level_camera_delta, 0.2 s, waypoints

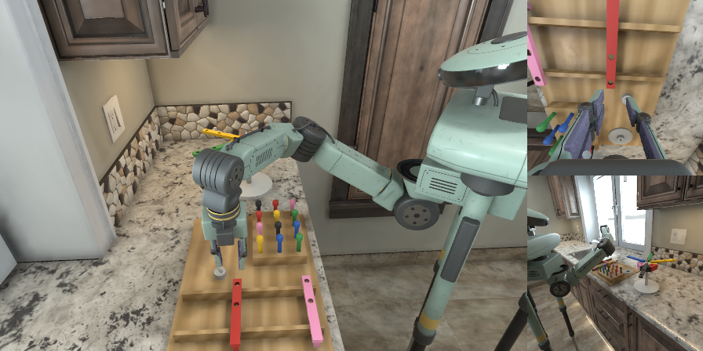R -86 529 520, -1 99 15, -100 0 -8, 36. Base. Camera 654, -1 52 85, 100 2 0

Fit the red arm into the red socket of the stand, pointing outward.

R508523457499505500500
